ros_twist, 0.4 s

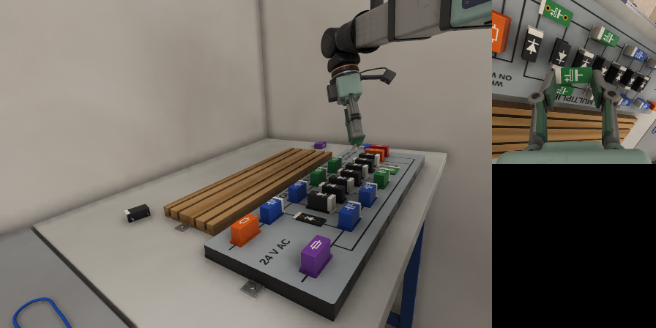R 493 -318 109, -27 25 -93, -40 85 35, 45. Base. Camera 279 335 256, 63 -72 -30, -77 -63 -9

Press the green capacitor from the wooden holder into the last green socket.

twist: {linear: {x: -0.127, y: -0.054, z: -0.085}, angular: {x: -0.81, y: 0.71, z: -0.65}}
gripper: {position: 0.030}
cmd_vel: {linear: {x: 0.000, y: 0.000}, angular: {z: 0.000}}
